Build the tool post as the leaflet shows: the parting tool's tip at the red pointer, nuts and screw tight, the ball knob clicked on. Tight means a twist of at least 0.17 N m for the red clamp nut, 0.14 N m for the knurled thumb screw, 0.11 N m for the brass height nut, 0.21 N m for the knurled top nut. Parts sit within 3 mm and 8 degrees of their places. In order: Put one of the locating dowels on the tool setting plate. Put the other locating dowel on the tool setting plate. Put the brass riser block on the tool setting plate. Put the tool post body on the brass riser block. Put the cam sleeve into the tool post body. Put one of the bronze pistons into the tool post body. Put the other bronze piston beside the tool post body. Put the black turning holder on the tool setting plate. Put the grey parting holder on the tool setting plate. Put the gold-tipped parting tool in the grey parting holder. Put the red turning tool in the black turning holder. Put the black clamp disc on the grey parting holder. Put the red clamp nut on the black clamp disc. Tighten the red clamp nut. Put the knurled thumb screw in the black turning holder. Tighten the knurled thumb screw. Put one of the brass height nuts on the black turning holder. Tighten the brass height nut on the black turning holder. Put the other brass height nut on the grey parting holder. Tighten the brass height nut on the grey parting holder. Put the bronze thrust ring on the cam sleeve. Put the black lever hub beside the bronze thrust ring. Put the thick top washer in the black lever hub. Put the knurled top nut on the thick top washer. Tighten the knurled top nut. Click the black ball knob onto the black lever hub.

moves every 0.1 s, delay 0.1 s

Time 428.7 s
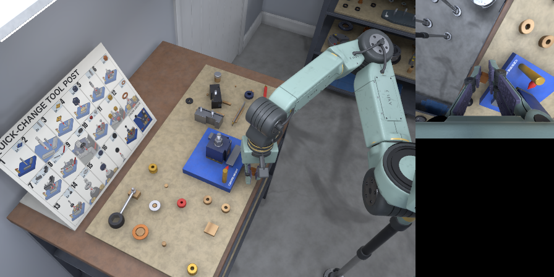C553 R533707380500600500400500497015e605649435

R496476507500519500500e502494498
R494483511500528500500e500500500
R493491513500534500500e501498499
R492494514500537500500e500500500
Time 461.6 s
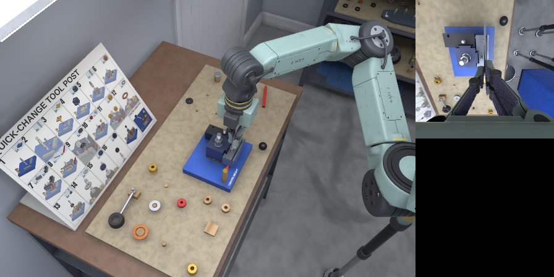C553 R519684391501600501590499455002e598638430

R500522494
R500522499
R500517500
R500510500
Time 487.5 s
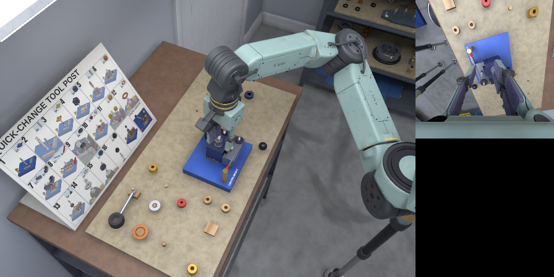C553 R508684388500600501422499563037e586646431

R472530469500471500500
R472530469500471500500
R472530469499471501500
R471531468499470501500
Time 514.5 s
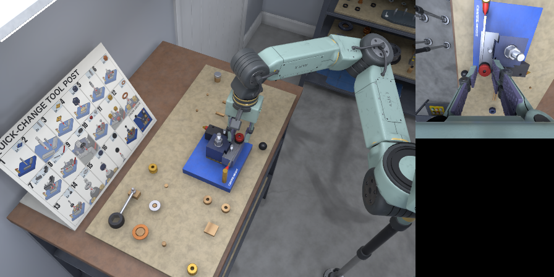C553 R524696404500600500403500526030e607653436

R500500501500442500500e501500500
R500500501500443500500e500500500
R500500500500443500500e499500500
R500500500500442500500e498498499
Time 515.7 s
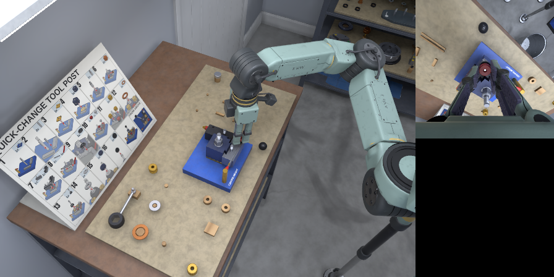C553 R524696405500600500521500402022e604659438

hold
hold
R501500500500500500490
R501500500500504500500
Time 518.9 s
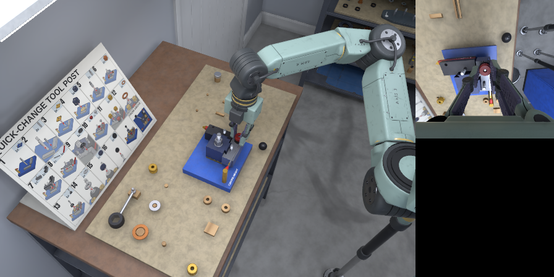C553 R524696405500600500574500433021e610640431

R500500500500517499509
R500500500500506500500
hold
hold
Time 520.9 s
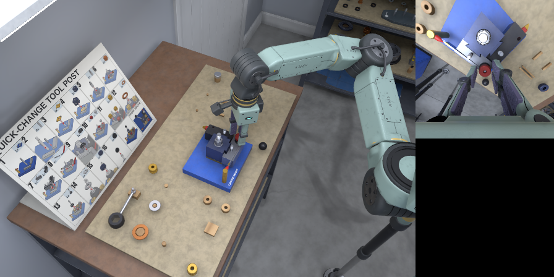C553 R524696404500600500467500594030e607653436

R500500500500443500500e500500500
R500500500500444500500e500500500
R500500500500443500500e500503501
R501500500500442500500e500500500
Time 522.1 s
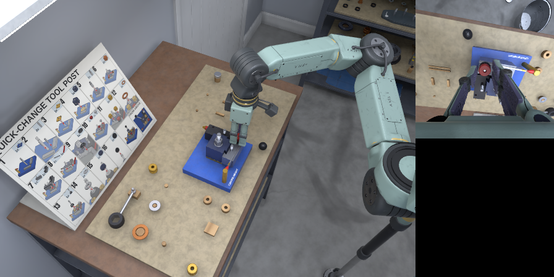C553 R524696405500600499481499402030e607653436

R500500500500469500484
R500500500501483500500
hold
hold
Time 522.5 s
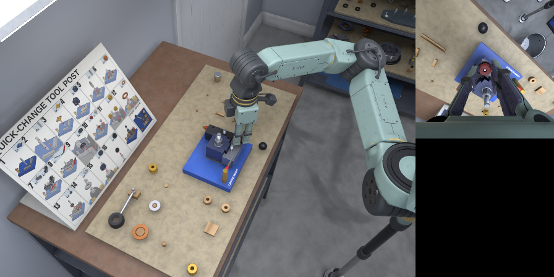C553 R524696405500600500521500402023e605658438

hold
hold
hold
R500500500500500500490
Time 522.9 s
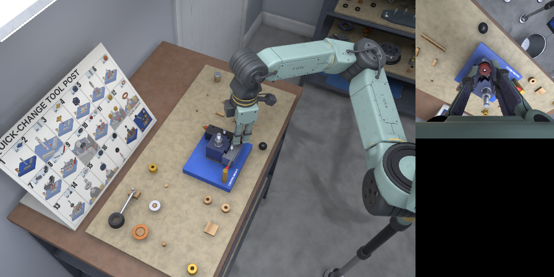C553 R524696404500600500521500402021e604658438

hold
hold
hold
hold
R500500500500524500500e505489498
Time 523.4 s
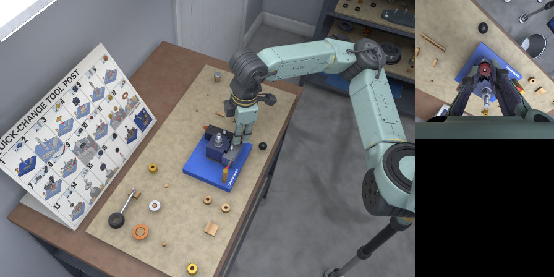C553 R524696404500600500521500402021e604658438

R500500500500548500500
R501500500500556500500
R501500500500556500500
R500500500500557500500e509475492
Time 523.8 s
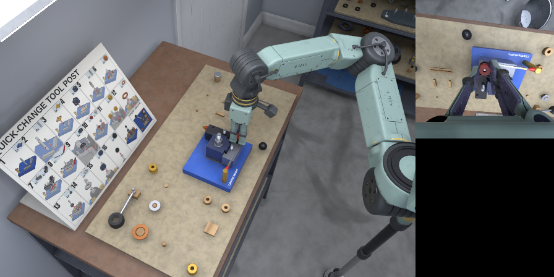C553 R524696405500600500455500411021e607652436

R500500500500556500500e507479492
R500500499500557500500e503492497
R500500499500557500500e501502501
R500500499500557500500e501499500
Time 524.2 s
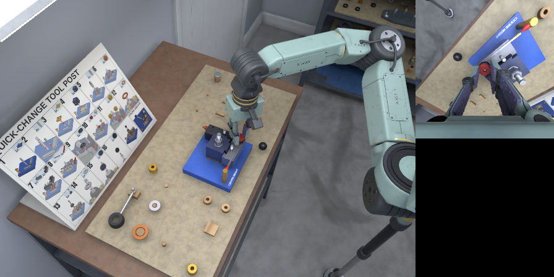C553 R524696405500600500403500475021e609644433

R499500499500556500500e500502501
R499500499500556500500e500500500
R499500500500555500500e499503501
R499500500500546501500
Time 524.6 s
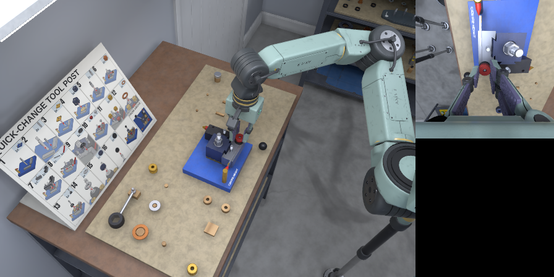C553 R524696404500600500417500556021e609645433

R498500500500535501500e502495498
R498500501501532500500e497502501
R498500501501531500500
R499500502500531501500e501498499
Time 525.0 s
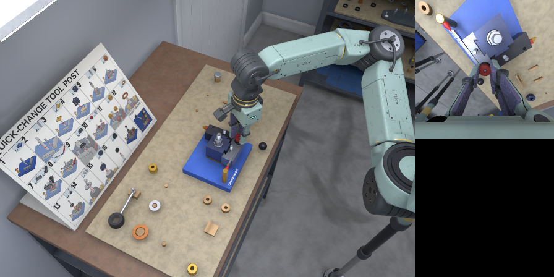C553 R524696404500600500458500591021e609645433

R499500502500529501500e499508503
R499500502500518500500
R499500501
R500500501501502500500
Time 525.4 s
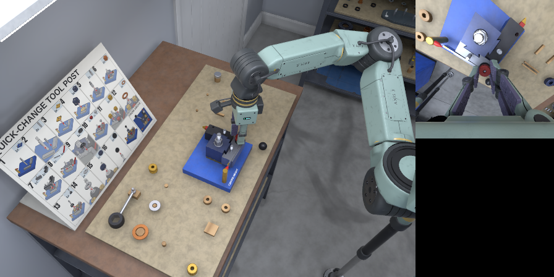C553 R524696404500600500489500599021e609646434

hold
hold
hold
R499500501501502500500
R499500501501509500500e500500500
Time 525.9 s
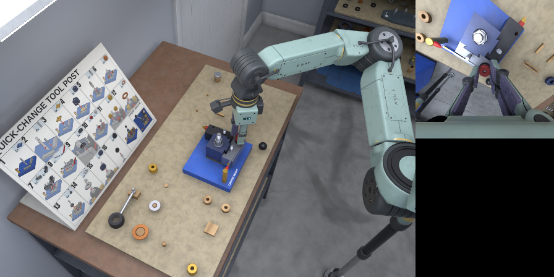C553 R524696404500600500490500600021e609646434

R499500501500516500500
R499500502500512501500
hold
hold
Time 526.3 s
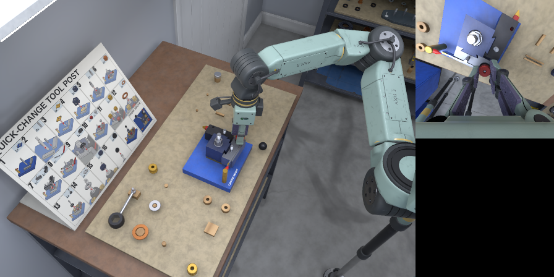C553 R524696404500600500504500600021e609645434

R499500501501502500500
hold
hold
hold
R499500502500502500500
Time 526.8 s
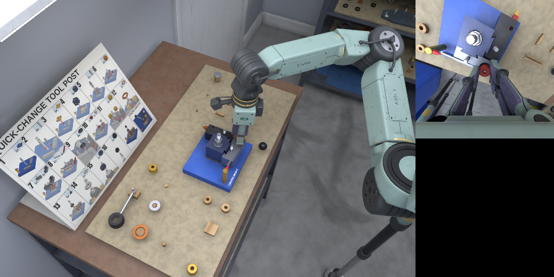C553 R524696404500600500505500600021e609645434

R499500502500509500500
R499500502501516500500
R499500501501513501500
hold
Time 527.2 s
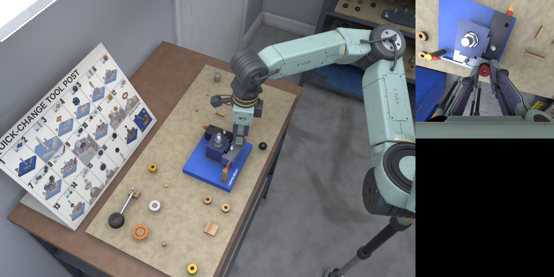C553 R524696404500600500520500598021e609643433

R499500502
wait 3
R499500502500503500500
R499500502500510500500e497509504
R499500502500516500500e498511505
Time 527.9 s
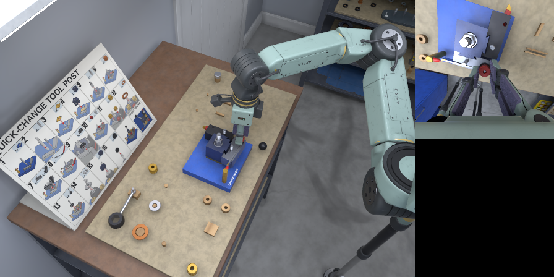C553 R524696404500600500521500598021e609643433

R499500502501512500500
R499500502501506500500
hold
hold
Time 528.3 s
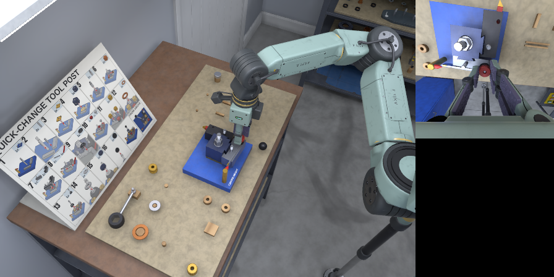C553 R524696404500600500535500594022e608645434

hold
hold
R499500501500503501500
R499500501500510501500
R500500501501516500500
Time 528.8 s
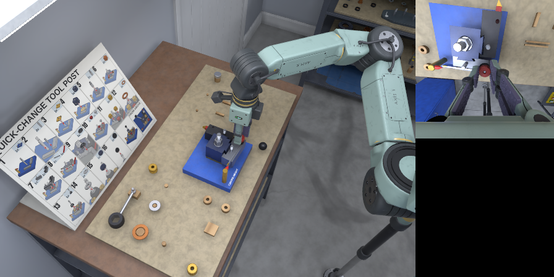C553 R524696404500600500538500593022e609645434

R500500501501513500500
hold
R500500501
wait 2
R500500501500500500500
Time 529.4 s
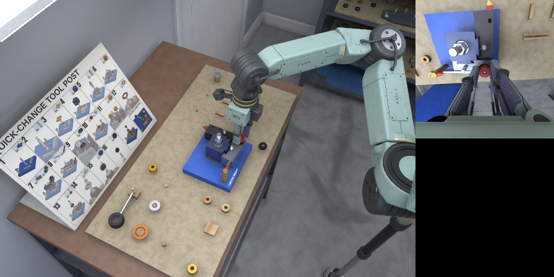C553 R524696404500600500550500587022e609643433

R500500501500499500500
R500500501500497500500
R500500501500495500500
R500500500500495500500
R501500500500496500500
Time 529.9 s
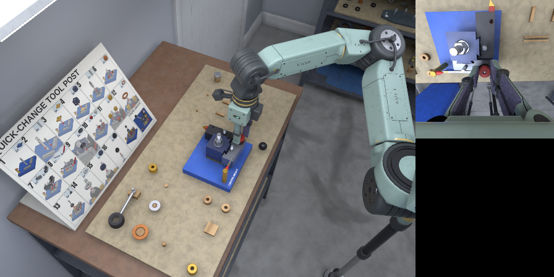C553 R524696404500600500546500589022e609644433

hold
R501500500500499500510
R500500500500499499507
R500500500
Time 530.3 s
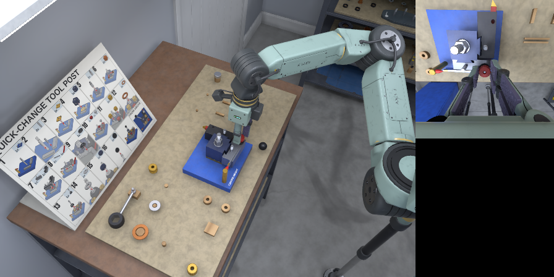C553 R524696404500600500543500590028e609644433

R500500500500500500500
hold
hold
R500495500
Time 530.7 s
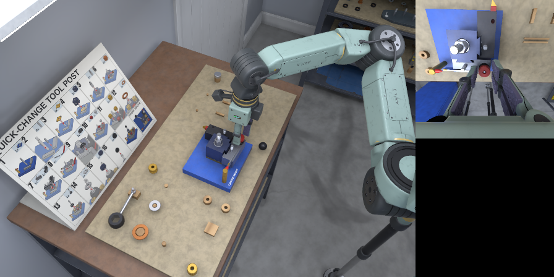C553 R524696404500600500543500590029e609644433

R500489500
R499483502500498500500
R498480507500495500507
R496487519500487500500
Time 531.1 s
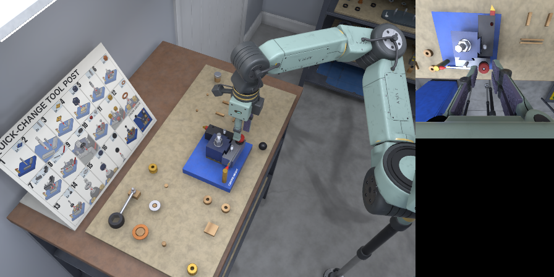C553 R524689406500600500540500592030e609642432

R494497532500477500500
R492506542500470500500
R491510547500467500500
R491513549500465500500e496516505
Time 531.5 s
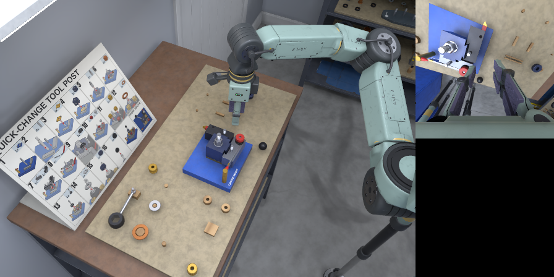C553 R521690420499600500505500600036e608648435

R491513548501465500500e497506502
R490512549501465500500e494508502
R490511549501465501500
R490512551501464501500
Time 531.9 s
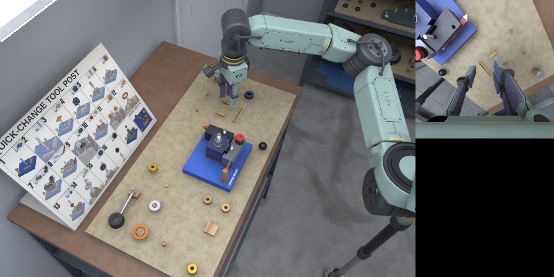C553 R517695442500600499454501589036e606653436

R491512550501465500500e487501499
R491512549501465500500e484499498
R490511549502465501500e480506499
R490512549501465501500e477510498
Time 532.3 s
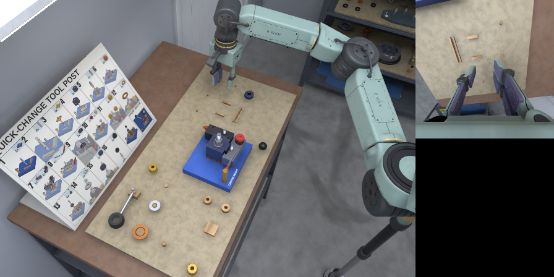C553 R514700463500600498415501553036e599656437

R490512548501466501500
R492510536502475501500
R495507523502483501500
R498505511502491500500
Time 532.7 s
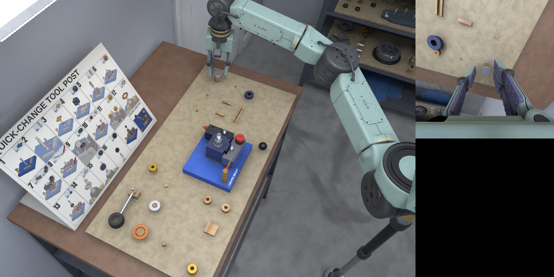C553 R511705481500600499401500512036e588660436

R499503504
R499501501
hold
hold
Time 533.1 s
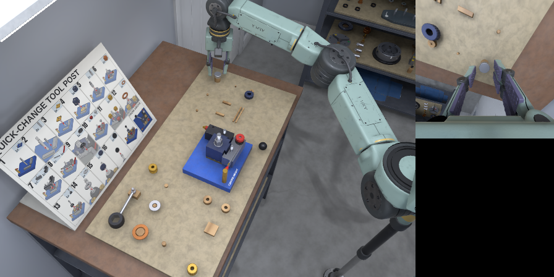C553 R511706483500600500400500507036e586661435

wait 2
R500501500
R500504501
R500507501
R500508501
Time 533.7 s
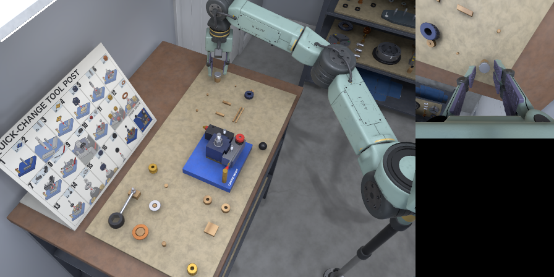C553 R511707483500600500400500507036e586661436

R500507500
R500504500
R500502500
hold
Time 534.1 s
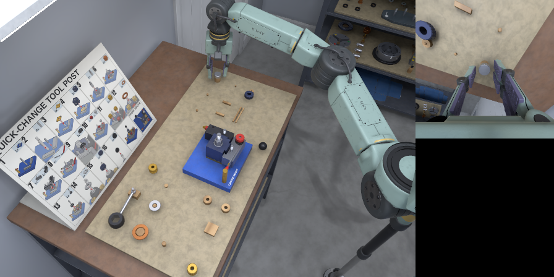C553 R511710483500600500400500507036e586663436

R500500500500500500479
hold
hold
hold
hold
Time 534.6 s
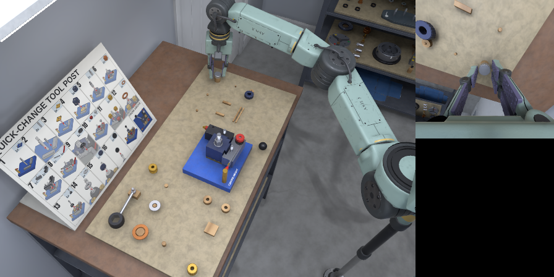C553 R511710483500600500400500507025e586663436

hold
hold
R500500500500500500490
hold
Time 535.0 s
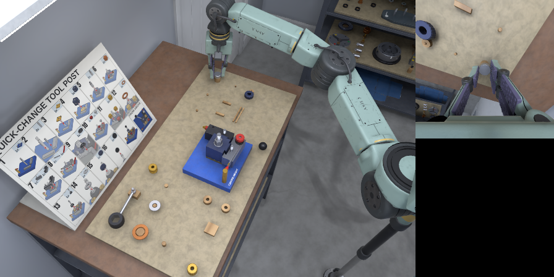C553 R511710483500600500400500507023e586663436

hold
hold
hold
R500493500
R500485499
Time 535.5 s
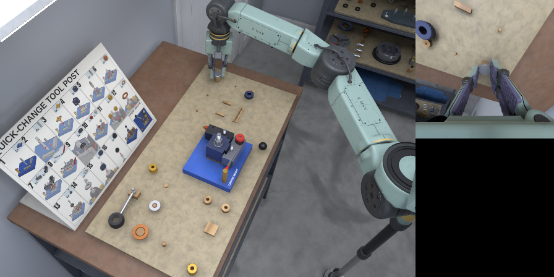C553 R511710483500600500400500507023e586663436

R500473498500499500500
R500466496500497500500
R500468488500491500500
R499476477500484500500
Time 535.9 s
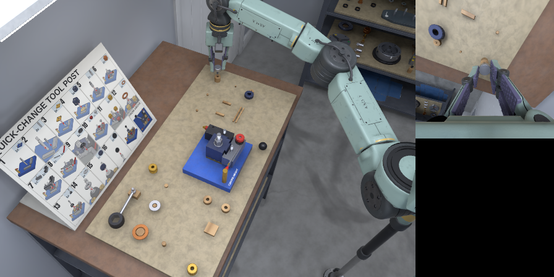C553 R511699482500600500400500505023e585658434

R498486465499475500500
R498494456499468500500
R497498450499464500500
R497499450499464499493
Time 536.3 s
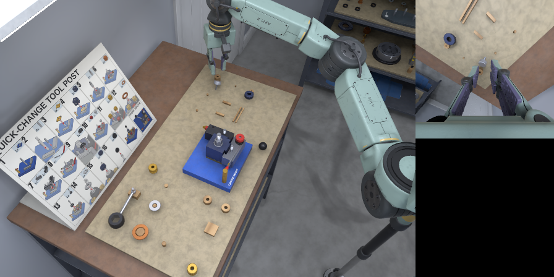C553 R509692468499600500405499470022e591654435

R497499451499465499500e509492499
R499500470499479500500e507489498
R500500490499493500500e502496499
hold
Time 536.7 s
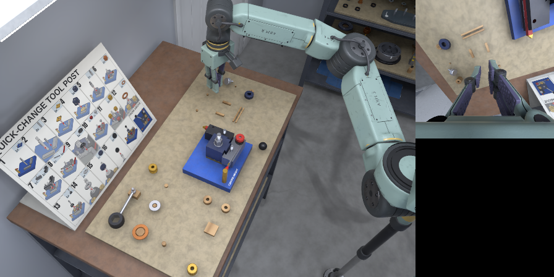C553 R508691450500600501428500431015e595651435

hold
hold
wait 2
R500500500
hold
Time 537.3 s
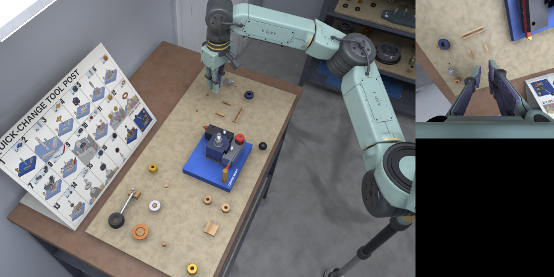C553 R508692450500600500428500431015e595652435

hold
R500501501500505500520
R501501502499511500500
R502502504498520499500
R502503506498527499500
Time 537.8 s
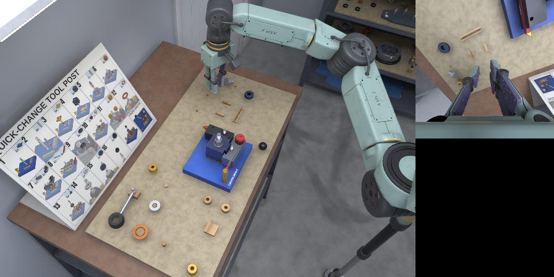C553 R508692450500600499420499440025e595652435

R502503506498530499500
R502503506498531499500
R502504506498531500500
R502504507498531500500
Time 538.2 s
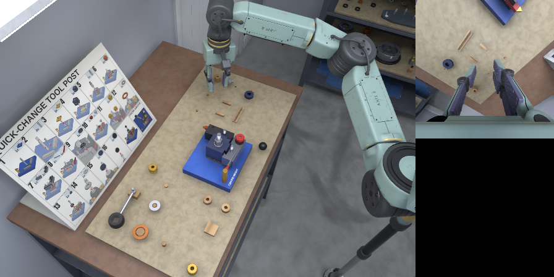C553 R509693453500600495402499481035e595651435

R503503507497531500500
R503503506497531500500
R502504506498531500500
R501503506498530501500
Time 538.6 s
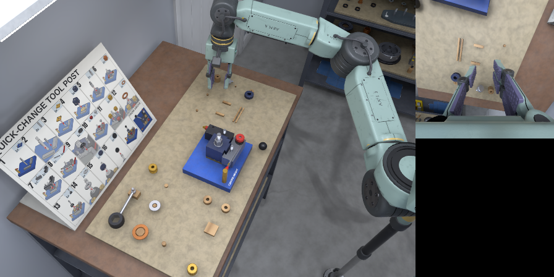C553 R510695456497600492404499528035e597652435

R502503506498531502500
R502503507498531502500
R502504507498531501500
R502504506498531501500
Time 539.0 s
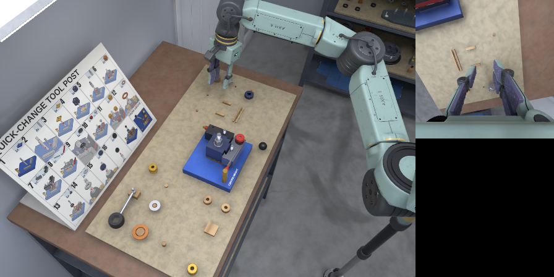C553 R511696458491599492427499568035e601651435

R502503506498531502500
R502503507499531502500
R502504507499531502500
R502504507499531503500
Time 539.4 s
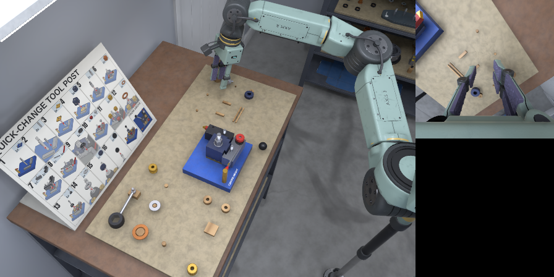C553 R512698461486599495467500594035e605650435

R502503506500531503500
R503503507501531503500
R502503507500531503500e509499500
R502504507500531502500e506503501
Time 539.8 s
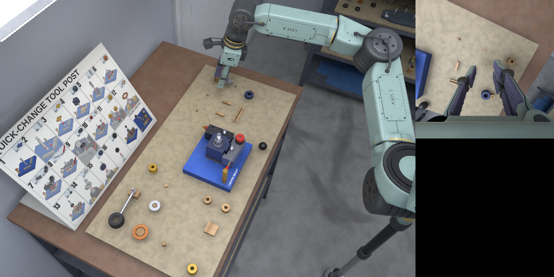C553 R513700464481598504513499599035e610647434

R502504506500531502500e504498499
R502503506501531503500e504498499
R503503507501531502500e502503501
R503504508501530502500
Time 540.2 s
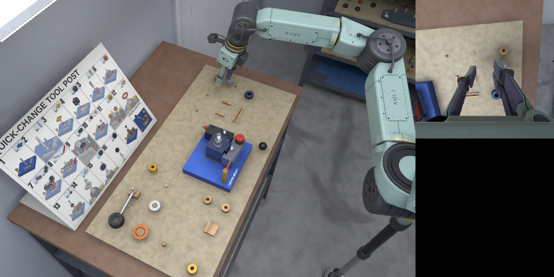C553 R514701468482597515562500578035e613648435

R502504507502530501500e496500500
R502503506503531501500e494504501
R502503506503531501500e492500500
R503503507502531501500
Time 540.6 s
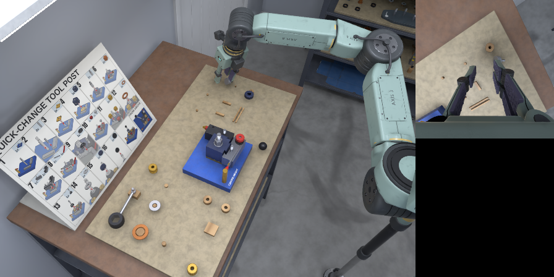C553 R515703470488596524588499547035e611649435

R503503507502531501500e488500500
R503504507503531501500e487508502
R503504507503532500500e484505501
R503503507502531500500
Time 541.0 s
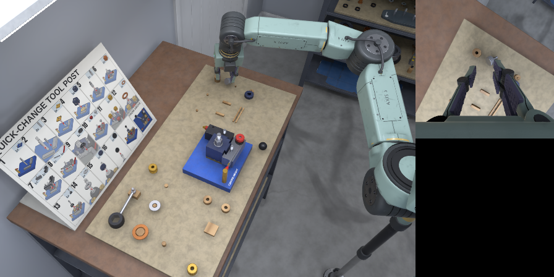C553 R517704473500595530600500502035e606649435

R503503506503531499500
R503503506503530499500
R503503506503531499500
R503504506502531498500
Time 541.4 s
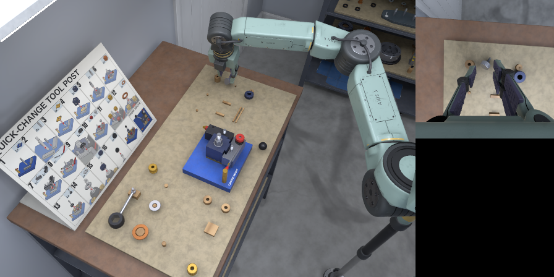C553 R518706476515594530590500456035e597649434

R503504505502531498500
R503504505502529499500e478501495
R503503505502524499500
R502503503502516499500
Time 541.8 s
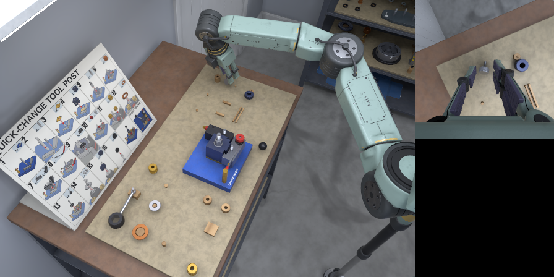C553 R520707478529593523561500421035e587650433

R501504501501508499500
hold
hold
R500500500
hold
